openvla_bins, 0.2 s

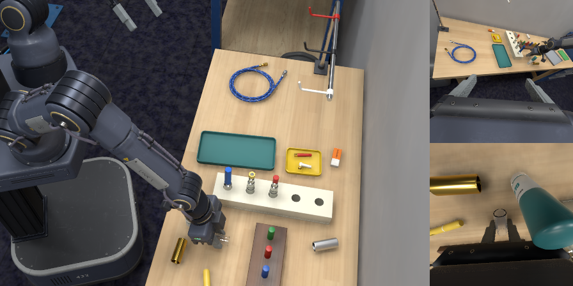R 9 241 1208, 34 61 71, 23 -79 57, 24. L -189 -336 1292, 58 79 18, -47 51 -72, 110. Camera 1135, 0 -59 -81

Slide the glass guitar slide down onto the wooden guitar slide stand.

128 125 124 128 128 128 35 128 128 128 128 128 128 255
